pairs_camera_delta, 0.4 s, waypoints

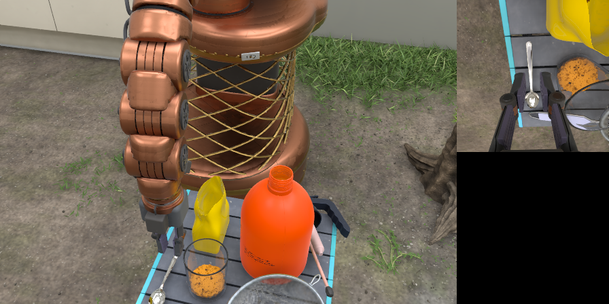R -107 173 821, 1 75 66, 97 15 -19, 18. Camera 1057, 0 -76 -65

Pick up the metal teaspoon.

position x=-1 y=+32 z=+24 rotation rx=-0.6 ry=-0.1 rz=+0.1
